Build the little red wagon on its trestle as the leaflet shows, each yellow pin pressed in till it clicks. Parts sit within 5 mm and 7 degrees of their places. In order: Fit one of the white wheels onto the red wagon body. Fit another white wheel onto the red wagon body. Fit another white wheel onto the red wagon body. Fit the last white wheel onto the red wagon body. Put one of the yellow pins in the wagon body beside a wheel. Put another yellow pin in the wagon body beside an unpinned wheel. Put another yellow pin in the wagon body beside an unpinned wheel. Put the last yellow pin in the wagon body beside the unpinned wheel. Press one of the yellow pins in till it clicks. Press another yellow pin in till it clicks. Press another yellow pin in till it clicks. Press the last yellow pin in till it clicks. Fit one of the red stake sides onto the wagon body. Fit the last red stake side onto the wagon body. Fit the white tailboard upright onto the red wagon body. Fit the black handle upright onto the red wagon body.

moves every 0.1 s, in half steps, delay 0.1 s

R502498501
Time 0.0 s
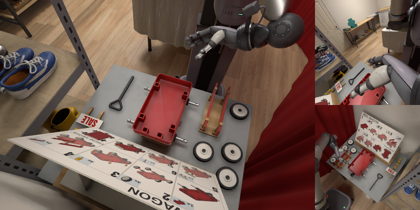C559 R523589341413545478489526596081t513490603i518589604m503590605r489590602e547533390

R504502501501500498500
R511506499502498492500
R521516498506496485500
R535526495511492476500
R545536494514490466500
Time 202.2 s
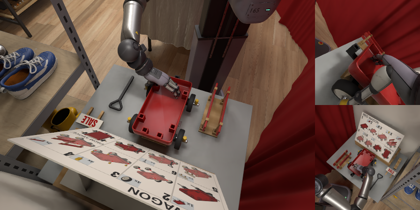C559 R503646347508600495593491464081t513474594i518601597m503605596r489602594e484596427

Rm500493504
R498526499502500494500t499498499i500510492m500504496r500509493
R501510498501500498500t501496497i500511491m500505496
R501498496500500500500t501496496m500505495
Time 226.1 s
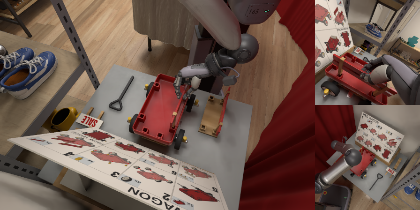C559 R517618322478590463410495542001t513532604i520546605m505546605r492536547e499539363

R502510501
R502512501
R502512501
R502512501
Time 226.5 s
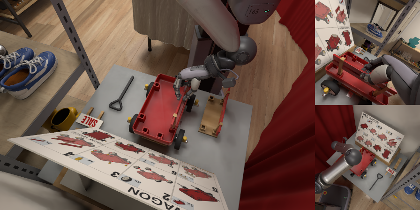C559 R517620322478591464409495541001t513532604i520546605m505546605r492536547e500539362

R502512501
R502512501
R502512501
R502512501
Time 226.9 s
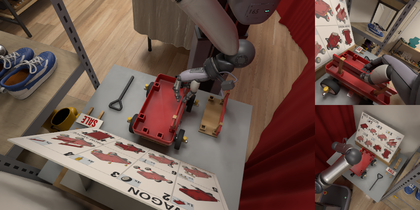C559 R517622322478591464409495541001t513532604i520546605m505546605r492536547e500540360

R502512501
R501512502
R501510502
R502510501
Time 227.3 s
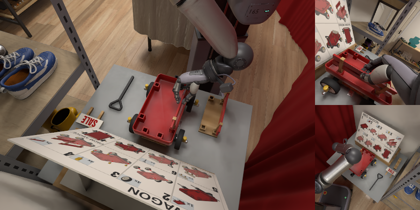C559 R517625322478591464409495541001t513532604i520546605m505546605r492536547e501541359

R502510501
R502510501
R502508501
hold
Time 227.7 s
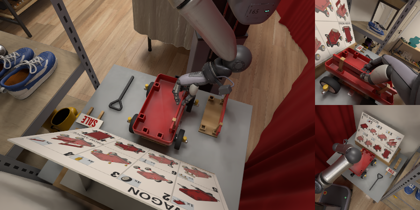C559 R517627322478591464409495541001t513532604i520546605m505546605r492536547e501542358

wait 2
Rt500507498i500497499m500496498
Rt500499500i500499500m500499500
Rt500498500i500501500m500502500
Rt500498500i500503500m500503500
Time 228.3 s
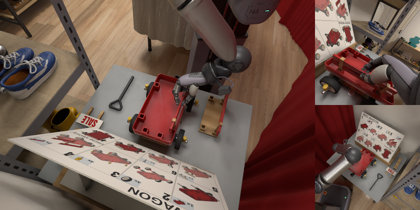C559 R517627322478590463409495541003t513531604i520546605m506546605r492536547e501542358

R502500501t500498500i500504500m500504500
Rt500498500
Ri500503500m500502500r500499503
Rr500499504
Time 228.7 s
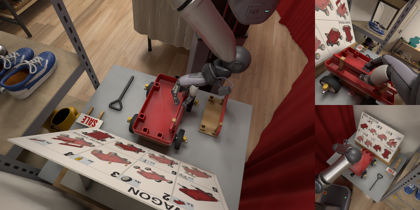C559 R517627322478591464409495541009t513528604i520550605m505550605r492536547e501543358

R502496501t500497500i500503500m500503500r500499505
R502490501i500503500r500499505
R502480501
R502470501
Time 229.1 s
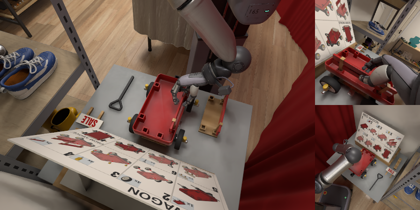C559 R517627322478591464409495541014t513526604i520553605m505553605r492534553e501542358

R501458502t500499500r500500501
R501450502
R501450502
R502458501
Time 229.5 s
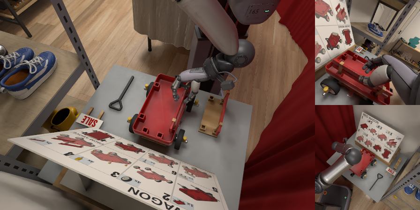C559 R517621322478591463409495541016t512525604i520554605m505554605r492534555e500540361

R502470501e490496514
hold
hold
hold
